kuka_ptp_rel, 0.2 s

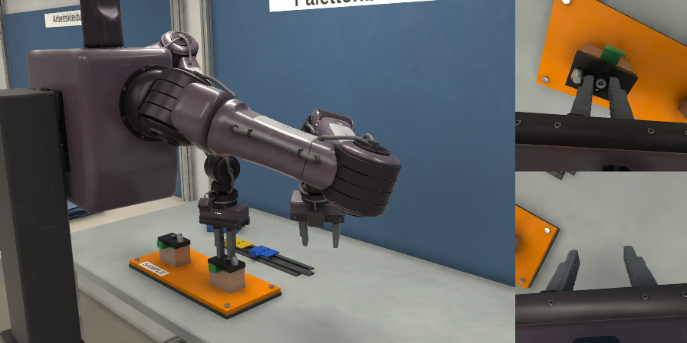R joints 54 59 -63 123 -72 -24 -77, 443 -156 169, 31 25 -92, 63 -78 0, 55. L joints 106 13 -129 119 -51 -3 -147, 335 54 104, 0 -1 -100, -40 92 -1, 19. Torso joints 849. Base. Camera -361 -1002 605, 59 78 -23, 79 -61 -3

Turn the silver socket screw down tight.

R: PTP_REL {A1 0.07, A2 -0.16, A3 -0.03, A4 -0.05, A5 -0.13, A6 -0.06, A7 0.11}
L: PTP_REL {A1 2.65, A2 3.86, A3 1.46, A4 1.86, A5 -2.01, A6 2.34, A7 4.73}
